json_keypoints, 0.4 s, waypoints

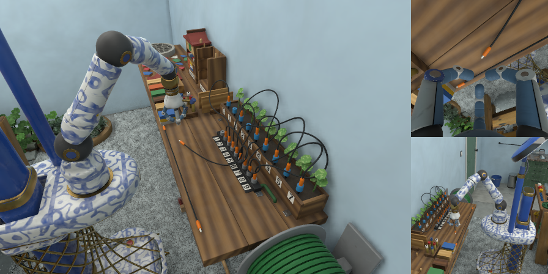R 443 226 116, 5 0 -100, -90 -44 -4, 24, tips 0 -20 133, 17 10 132, -18 10 133. Base. Camera 278 -726 750, 24 76 -61, 95 -32 -3
{"arm": {"points": [437.0, 226.2, 235.8, 462.5, 235.4, 116.9, 423.0, 215.8, 115.1], "thumb": [0.0, -19.8, 132.8], "index": [17.1, 10.1, 132.3], "middle": [-17.8, 10.4, 132.5]}, "base": [0.0, 0.0, 0.000]}

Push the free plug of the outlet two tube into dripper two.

{"arm": {"points": [425.6, 227.6, 212.1, 444.5, 242.4, 92.5, 403.6, 225.7, 92.1], "index": [17.4, 10.0, 133.2], "middle": [-17.5, 10.4, 132.4]}, "base": [0.1, -0.2, 0.000]}
